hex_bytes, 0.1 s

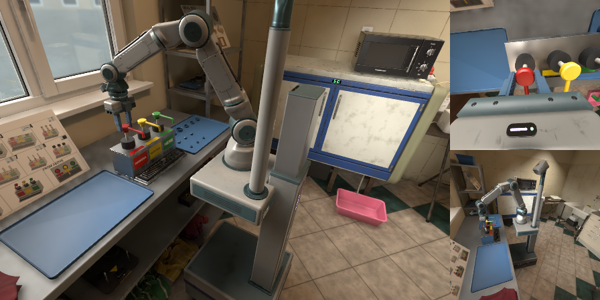R -396 453 893, 0 100 0, 47 0 89, 38. Base. Camera 1483, 2 52 85, 100 -5 0

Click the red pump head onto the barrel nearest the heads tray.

8027FF83C800800800FFF800800800
